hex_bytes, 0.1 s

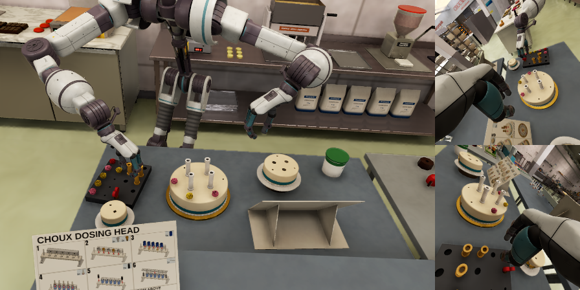R -279 871 946, 0 100 0, 85 0 -52, 30, tips 21 33 154, 29 83 154, 6 83 154. L 197 647 942, 0 100 0, 91 0 42, 28, tips 21 -34 153, 30 -82 155, 6 -82 155. Base. Camera 1021, 5 61 79, 100 -8 0

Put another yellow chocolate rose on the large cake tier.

7E36EB83D7F87FD826BFA800800800800800800800800800800800800800800800C38800800800800800800800800800800800800
